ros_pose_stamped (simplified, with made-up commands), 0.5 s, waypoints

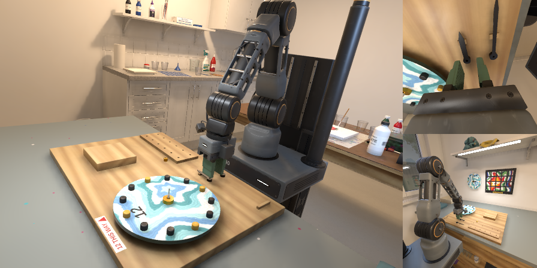R 373 69 56, 0 -1 -100, -100 0 0, 29. Base. Camera 858 517 393, -64 -69 -33, -75 65 12
pose: {position: {x: 0.3728, y: 0.0691, z: 0.0558}, orientation: {x: 0.705, y: -0.709, z: 0.002, w: 0.004}}
gripper: {position: 0.0287}
base: {forward: 0.0000, left: 0.0000, turn_left: 0.000}

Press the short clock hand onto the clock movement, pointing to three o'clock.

pose: {position: {x: 0.3795, y: 0.0665, z: 0.0376}, orientation: {x: 0.705, y: -0.709, z: 0.000, w: 0.000}}
